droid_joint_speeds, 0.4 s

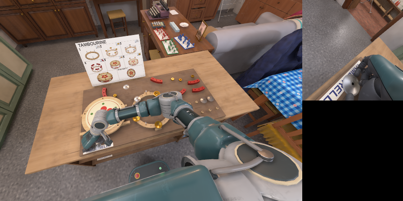R joints 53 4 -94 85 74 -47 -34, 321 240 11, -1 2 -100, -34 94 2, 24, tips 16 19 107, 17 73 108, 6 44 72, -10 41 63, -21 39 57. Torso joints 772. Base. Camera 120 -20 680, 52 -14 -84, -27 -96 0

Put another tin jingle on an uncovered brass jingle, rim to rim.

[0.18, 0.14, 0.09, 0.38, -0.07, -0.13, 0.40, 0.90, 0.000, 0.000, 0.000, 0.000, 0.000, 0.000, 0.000, 0.000, -0.011, 0.000, 0.000, -0.010, -0.001, 0.000, -0.004, 0.001, 0.000, 0.000, 0.000]
